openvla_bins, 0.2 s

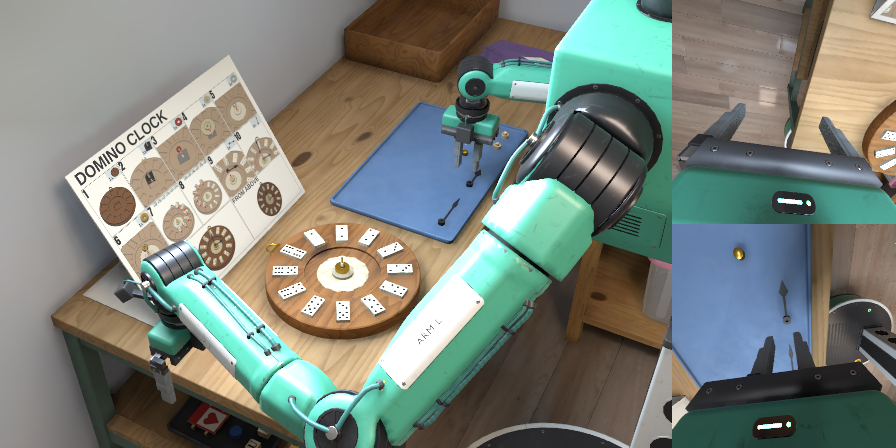R 282 -132 1846, 2 78 63, 89 27 -36, 28. L -226 227 1351, 2 77 64, 49 -56 66, 110. Base. Camera 1155, -2 -77 -64

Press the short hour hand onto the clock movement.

135 134 138 129 134 132 65 128 128 128 128 128 128 255 128 128 128
